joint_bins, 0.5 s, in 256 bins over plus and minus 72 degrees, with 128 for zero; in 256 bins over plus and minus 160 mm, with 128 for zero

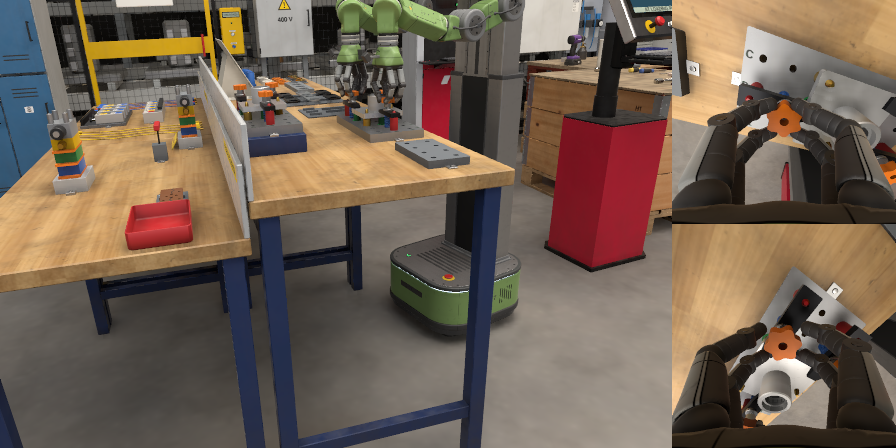R joints -26 -9 79 33 133 130 -42, 487 -1 991, 0 0 -100, -94 -35 0, 37, tips 18 -26 147, 18 27 147, -18 26 147, -18 -27 147. L joints 1 -20 80 49 52 -138 142, 489 206 991, 1 0 -100, 2 -100 0, 14, tips 19 15 145, 18 -15 146, -18 -15 146, -18 15 146. Torso joints 810. Base. Camera 1422 1514 1225, -46 -81 -37, -86 50 -4

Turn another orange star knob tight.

128 127 138 115 132 121 20 67 128 130 128 128 126 128 128 126 128 128 130 128 128 128 129 128 129 127 129 0 128 128 128 128 130 127 128 130 126 128 126 127 126 128 128 128
